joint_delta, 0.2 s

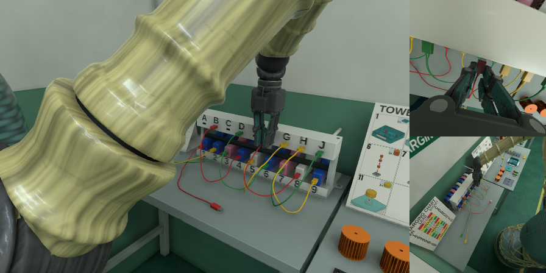R joints 149 30 20 107 -44 -58 40, 709 -284 152, 0 -1 -100, -17 -99 1, 15. Torso joints 500. Base. Camera -48 -472 435, 84 42 -34, 46 -89 2

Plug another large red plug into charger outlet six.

R495499501491502498496493 B500500500
